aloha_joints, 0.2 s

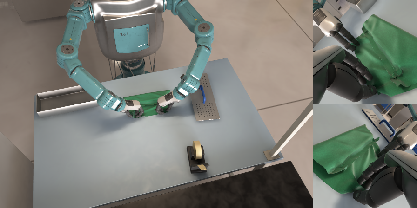R joints 102 22 -107 59 135 -59 -73, 599 -83 835, 0 1 -100, -8 100 1, 13, tips 15 32 124, 21 59 126, 4 60 125. L joints 101 21 -104 58 131 -57 -66, 609 73 835, 0 -1 -100, -1 100 -1, 12, tips 15 -33 125, 21 -60 126, 4 -61 125. Torso joints 208. Base. Camera 1312 -131 1935, -56 13 -82, 23 97 -1
[1.761, 0.361, -1.810, 1.018, 2.290, -1.000, -1.161, 0.13, 0.015, -0.033, 0.125, 0.021, -0.060, 0.126, 0.004, -0.061, 0.125, 1.785, 0.378, -1.860, 1.033, 2.363, -1.036, -1.271, 0.14, 0.015, 0.032, 0.124, 0.021, 0.059, 0.126, 0.004, 0.060, 0.125, 0.208, 0.000, 0.000, 0.000]

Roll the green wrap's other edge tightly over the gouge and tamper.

[1.759, 0.359, -1.809, 1.021, 2.289, -0.997, -1.158, 0.03, 0.015, -0.039, 0.125, 0.021, -0.054, 0.126, 0.004, -0.056, 0.125, 1.782, 0.376, -1.860, 1.031, 2.361, -1.035, -1.271, 0.05, 0.015, 0.036, 0.124, 0.021, 0.053, 0.126, 0.004, 0.055, 0.125, 0.207, 0.000, 0.000, 0.000]
